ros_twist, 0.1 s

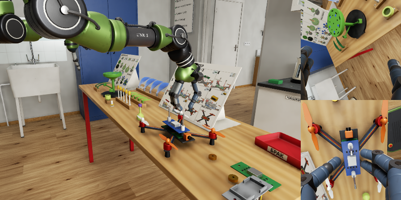R 569 -222 930, -5 1 -100, -97 24 6, 34, tips 0 -26 146, 12 25 147, -12 25 147. L 482 494 1065, 59 41 -70, -58 -39 -72, 126, tips 0 75 145, 12 -74 147, -12 -74 147. Base. Camera 47 -690 1148, 59 76 -27, 79 -62 -1

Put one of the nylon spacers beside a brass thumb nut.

right_twist: {linear: {x: 0.000, y: 0.000, z: 0.000}, angular: {x: 0.00, y: 0.00, z: 0.00}}
right_gripper: {position: 0.028}
right_thumb: {thumb_x: 0.000, thumb_y: 0.029, thumb_z: -0.001}
right_index: {index_x: 0.000, index_y: -0.030, index_z: -0.005}
right_middle: {middle_x: 0.000, middle_y: -0.036, middle_z: -0.005}
left_twist: {linear: {x: 0.000, y: 0.000, z: 0.000}, angular: {x: 0.00, y: 0.00, z: 0.00}}
left_gripper: {position: 0.126}
left_thumb: {thumb_x: 0.000, thumb_y: 0.000, thumb_z: 0.000}
left_index: {index_x: 0.000, index_y: 0.000, index_z: 0.000}
left_middle: {middle_x: 0.000, middle_y: 0.000, middle_z: 0.000}
cmd_vel: {linear: {x: 0.000, y: 0.000}, angular: {z: 0.00}}
